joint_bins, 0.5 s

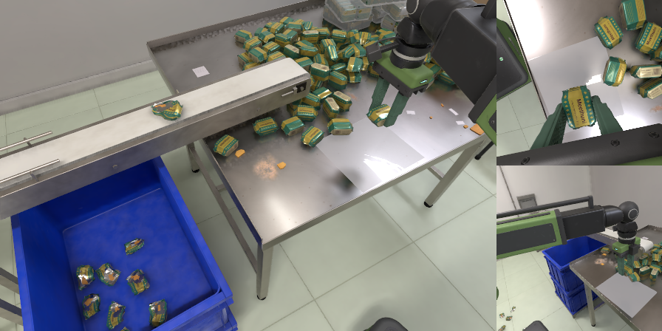R joints 34 111 0 -90 -107, 577 -349 819, 0 0 -100, 96 -28 0, 42. Torso joints 575. Camera 361 255 1327, 47 -41 -78, -66 -75 -1

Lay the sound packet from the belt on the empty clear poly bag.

128 128 128 128 128 93 88
